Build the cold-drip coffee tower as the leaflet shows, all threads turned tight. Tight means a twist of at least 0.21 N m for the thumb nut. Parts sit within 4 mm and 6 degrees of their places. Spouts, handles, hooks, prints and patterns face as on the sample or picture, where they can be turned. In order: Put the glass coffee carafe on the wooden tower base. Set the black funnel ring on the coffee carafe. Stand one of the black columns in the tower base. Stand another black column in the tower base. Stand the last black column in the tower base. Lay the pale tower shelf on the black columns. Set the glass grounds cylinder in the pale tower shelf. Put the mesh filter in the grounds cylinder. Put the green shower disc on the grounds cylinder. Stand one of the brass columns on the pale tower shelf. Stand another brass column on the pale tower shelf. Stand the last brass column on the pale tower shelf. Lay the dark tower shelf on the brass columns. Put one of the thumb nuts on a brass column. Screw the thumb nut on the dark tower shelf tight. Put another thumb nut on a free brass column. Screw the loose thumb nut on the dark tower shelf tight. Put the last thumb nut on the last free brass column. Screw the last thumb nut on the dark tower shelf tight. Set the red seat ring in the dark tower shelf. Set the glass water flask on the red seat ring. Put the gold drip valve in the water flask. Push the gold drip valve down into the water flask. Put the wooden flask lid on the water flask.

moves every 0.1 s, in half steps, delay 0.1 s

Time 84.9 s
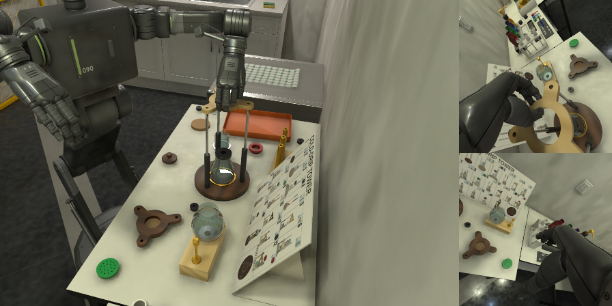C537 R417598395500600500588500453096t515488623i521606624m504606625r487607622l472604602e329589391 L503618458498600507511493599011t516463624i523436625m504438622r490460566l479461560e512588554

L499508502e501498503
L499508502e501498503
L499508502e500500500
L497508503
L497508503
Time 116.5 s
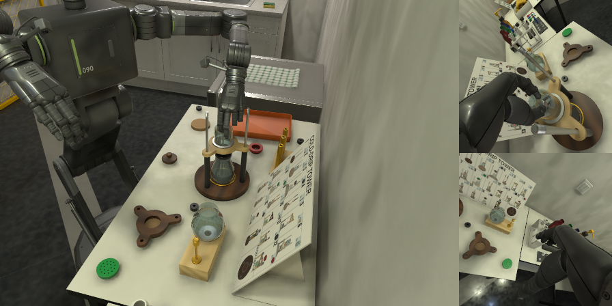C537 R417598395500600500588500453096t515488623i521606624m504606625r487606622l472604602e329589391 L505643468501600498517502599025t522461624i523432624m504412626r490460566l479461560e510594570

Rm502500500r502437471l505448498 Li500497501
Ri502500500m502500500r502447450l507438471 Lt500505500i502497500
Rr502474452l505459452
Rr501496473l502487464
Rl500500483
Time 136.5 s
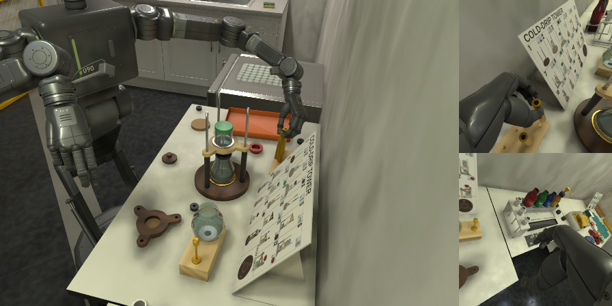C537 R433615381500600500546500411070t516505624i521590625m504589625r490540566l479539560e348593387 L553650482461587471442501581011t515464624i523438624m505438622r490460566l479461560e508600575

L473394488505498491500
L471392487506498489500
L468396488506500489500
L467396490506502489500
L466398494505502491500
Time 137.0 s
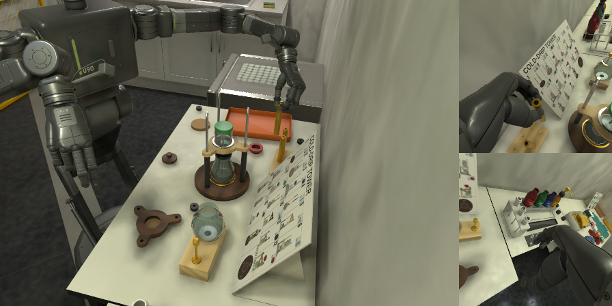C537 R433615381500600500546500411070t516505624i521590625m504589625r490540566l479539560e348593387 L546623479469592475441502581011t515464624i523438624m505438622r490460566l479461560e508590578

L459400489502504494500
L451404484e502466490
L440412472e501462485
L435426461e505468476
L431438451498500499500e507478470
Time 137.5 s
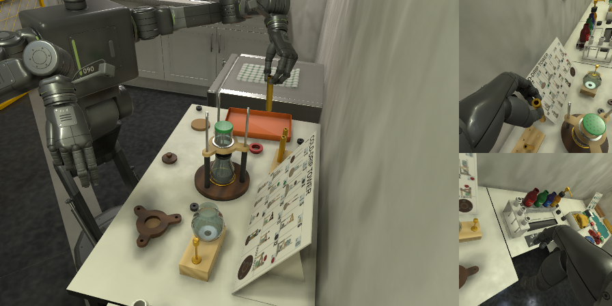C537 R433615381500600500546500411070t516505624i521590625m504589625r490540566l479539560e348594387 L533601473471593477443502582011t515464624i523438624m505438622r490460566l479461560e508581575

L433448450497498501500e507474464
L445470458
L462482471497500501500
L480492486497500501500
hold
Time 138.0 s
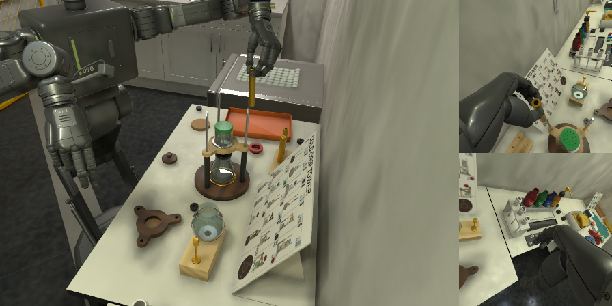C537 R432615381500600500546500411070t516505624i521590625m504589625r490540566l479539560e348593387 L521593463471592475442504581011t515464624i523438624m505438622r490460566l479461560e509577569

hold
hold
hold
L497496501499500502500
L498496499500500506500
L498498499499500508500
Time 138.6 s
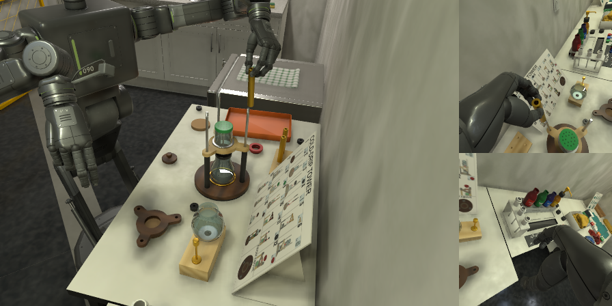C537 R433615381500600500546500411070t516505624i521590625m504589625r490540566l479539560e348593387 L521593463469592475442503581011t515464624i523438624m505438622r490460566l479461560e509577568

hold
L499500502
L499502502
L497504501
L497506501
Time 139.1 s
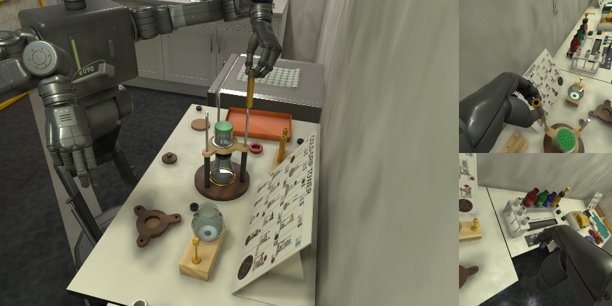C537 R433615381500600500546500411070t516505624i521590625m504589625r490540566l479539560e348593387 L521594463466591474442501581011t515464624i523438624m505438622r490460566l479461560e510578568

L497506501
L499506502
L499506502
L497506501
L497504501
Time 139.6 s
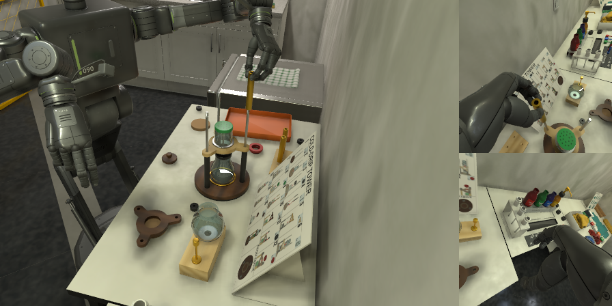C537 R433615381500600500546500411070t516505624i521590625m504589625r490540566l479539560e348593387 L521596463466591475442501581011t515463624i523438624m505438622r490460566l479461560e510579569

hold
hold
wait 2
L497498503
hold
hold
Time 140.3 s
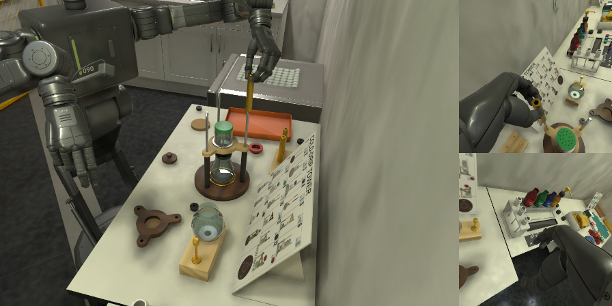C537 R433615381500600500546500411070t516505624i521590625m504589625r490540566l479539560e348593387 L521597463467591474442501581011t515464624i523438624m505438622r490460566l479461560e510579569

hold
L497510501
L497528501
L497554503
L499572502
L499580502e499524515
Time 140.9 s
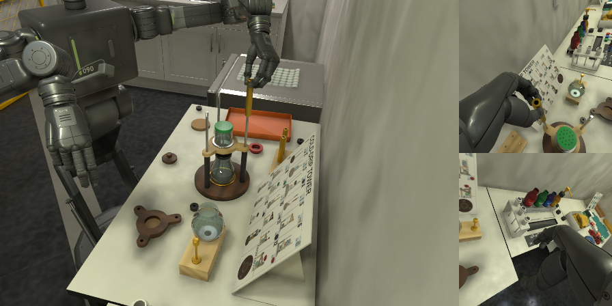C537 R432615381500600500546500411070t516505624i521590625m504589625r490540566l479539560e348593387 L521605463467591475442501581011t515464624i523438624m505438622r490460566l479461560e510583571

Re506506500 L497584501e500520513
L496580500500500500500
L497578503
L497554501
L499536502
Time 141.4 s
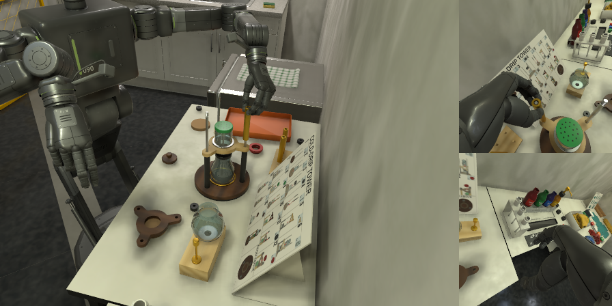C537 R433615381500600500546500411070t516505624i521590625m504589625r490540566l479539560e348594387 L521627463466591475442501581011t515463624i523438624m505438622r490460566l479461560e509589573

L497516501
hold
L497498501
hold
hold
Lt498508499i500496499m500496499
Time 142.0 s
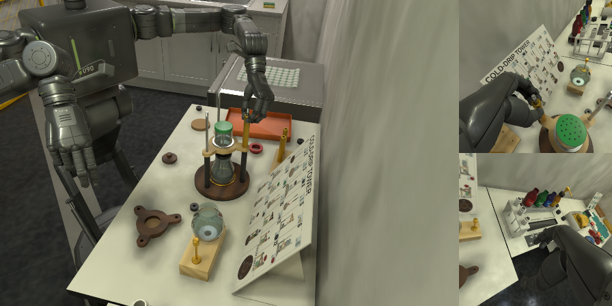C537 R432615381500600500546500411070t516505624i521590625m504589625r490540566l479539560e348594387 L521630463466591475442501581011t515463624i523438624m505438622r490460566l479461560e509590573

Lt498507499i499496499m501496499
Lt499508499i498496499
Lt499507500i499496499m501496499
Lt499502501i501495500m500495500
Li501492502m499493502
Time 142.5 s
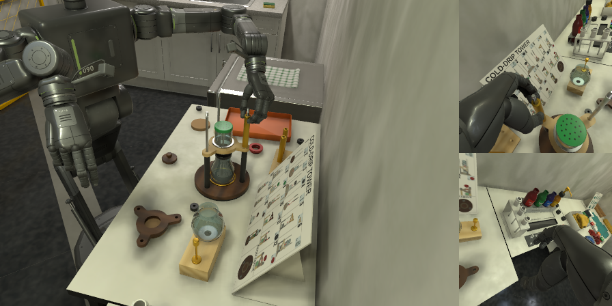C537 R433615381500600500546500411070t516505624i521590625m504589625r490540566l479539560e348594387 L521630463466591475442501581027t513473623i521432622m506432621r490460566l479461560e509590573

Li500496501m499494502
Li499498501m499496502
Li499499501m499498502
hold
Li500499501m500499501
Li500499501
hold
L499490502t503507500i503502500m502503500
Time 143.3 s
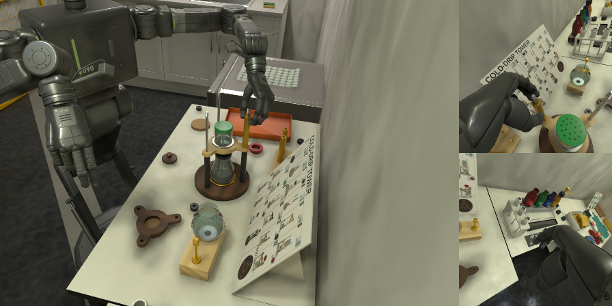C537 R433615381500600500546500411070t516505624i521590625m504589625r490540566l479539560e348594387 L521630463466591475442501581032t512472624i521425625m504425625r490460566l479461560e509590573

L499476502
L501464503i502502500
L502464505
L512480513
L531502524m500500501
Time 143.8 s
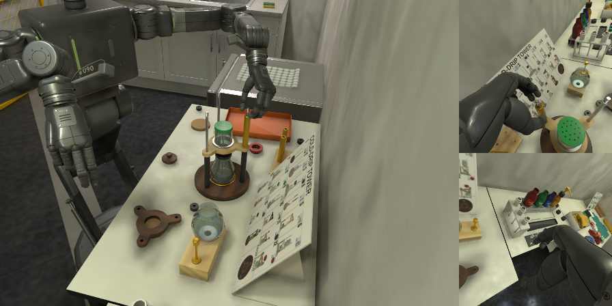C537 R432615381500600500546500411070t516505624i521590625m504589625r490540566l479539560e348594387 L522624464466591475442501581036t515479624i524427625m506428625r490460566l479461560e509589574

L550522538500502500500
L564538547499502502500
L570544552
L572548554
L570550553499500502500e497514509
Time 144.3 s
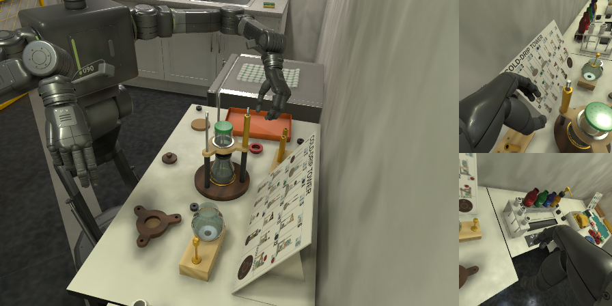C537 R433615381500600500546500411070t516505624i521590625m504589625r490540566l479539560e348594387 L539634476465590475443501582037t515479624i524427625m506428626r490460566l479461560e507593579

L564556551e499512504
L558562551499500504500
L553568552497498503500
L547568551497498503500
L540566549496498505500
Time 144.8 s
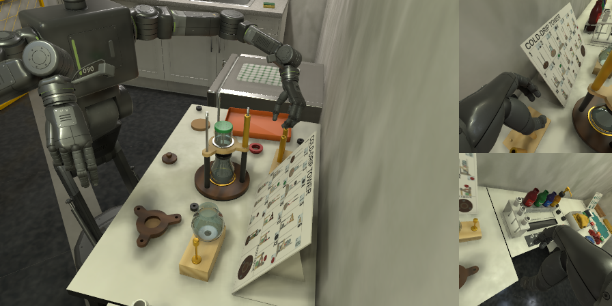C537 R433615381500600500546500411070t516505624i521590625m504589625r490540566l479539560e348594387 L554651490462588473442500581037t515479624i524427625m506428626r490460566l479461560e507599580

L530560541496500505500
L519548528
L508526514499500502500
hold
hold
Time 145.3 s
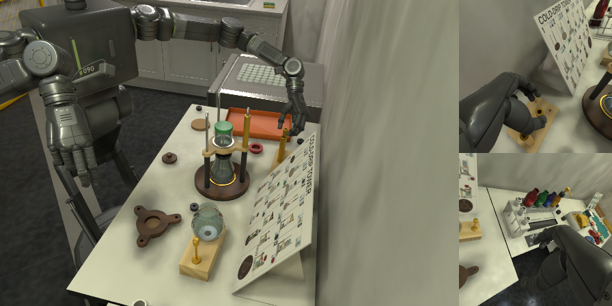C537 R433615381500600500546500411070t516505624i521590625m504589625r490540566l479539560e348594387 L559662496459586471442500581037t515479624i524427625m506428626r490460566l479461560e507604578

L497496501
hold
L497500501
L498508499
L498520499
L498530499
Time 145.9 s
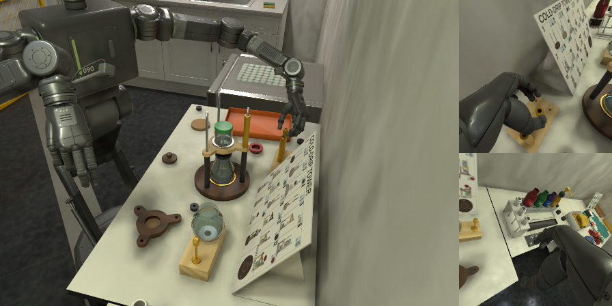C537 R433615381500600500546500411070t516505624i521590625m504589625r490540566l479539560e348594387 L559663496459587471442500581037t515479624i524427625m506428626r490460566l479461560e507605577

L496538500
L496532499
L497524501
hold
L497502501
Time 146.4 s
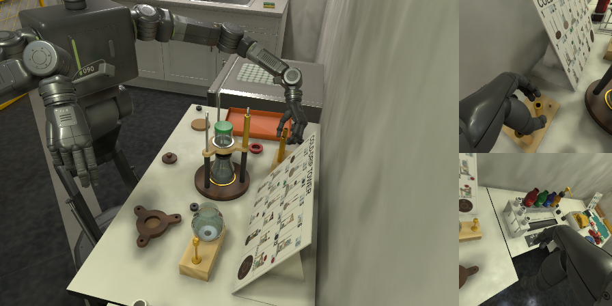C537 R433615381500600500546500411070t516505624i521590625m504589625r490540566l479539560e348594387 L559671496459587471442500581037t515479624i524427625m506428626r490460566l479461560e506609575

hold
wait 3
L497496497
hold
hold
hold
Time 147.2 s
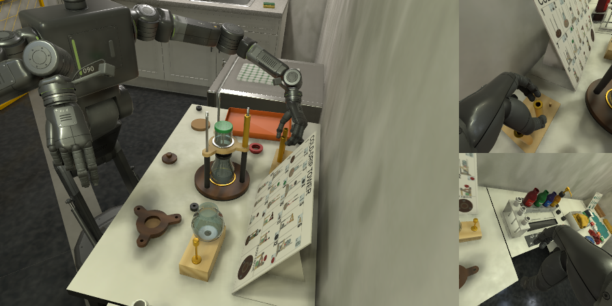C537 R433615381500600500546500411070t516505624i521590625m504589625r490540566l479539560e348594387 L559671496459587471442500581037t515479624i524427625m506428626r490460566l479461560e506609575

Lt500492501i498504501m498504501
Lt501489500i499508498m498508497
Lt501488499i499509498m499508497
Lt502486498i500509498m500508497
Lt502487498i499508498m500508497
Lt501488497i499508497m500508496
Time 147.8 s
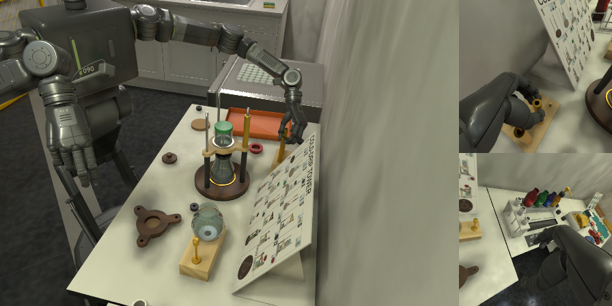C537 R433615381500600500546500411070t516505624i521590625m504589625r490540566l479539560e348594387 L559671496459587471442500581013t516465624i523437624m504437623r490460566l479461560e506609575

Lt501485496i499508497m500508496
Lt500484495m500508496
Lt499483495
hold
hold
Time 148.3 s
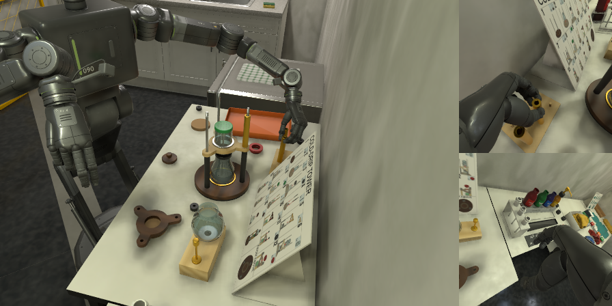C537 R433615381500600500546500411070t516505624i521590625m504589625r490540566l479539560e348594387 L559671496459587471442500581010t517464625i522439623m504439622r490460566l479461560e506609575

hold
L497482501
L496464500
L490442498e499468521
L480428497499500497500e498460529
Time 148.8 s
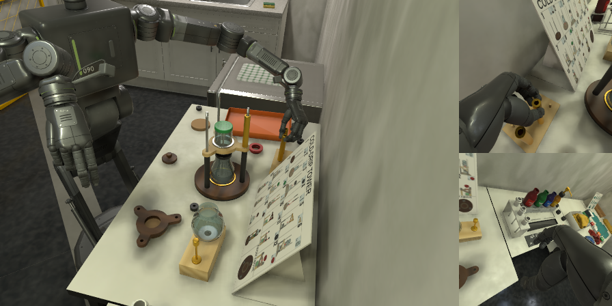C537 R433615381500600500546500411070t516505624i521590625m504589625r490540566l479539560e348594387 L559667496459587471442500581010t516464625i522439623m503439622r490460566l479461560e506606577

L463414495
L453408493
L448404491501500498500
L446404491
L444404490501502498500
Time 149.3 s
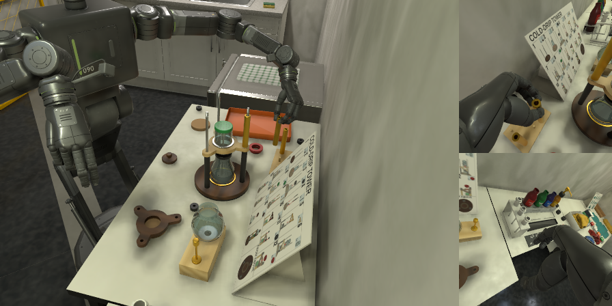C537 R433615381500600500546500411070t516505624i521590625m504589625r490540566l479539560e348594387 L549645494461587471442501581010t516464625i522439623m503439622r490460566l479461560e503596588

L444406490501502498500
L442406489500502496500
L440406490
L440406489501502498500
L442408489501502498500e500478500
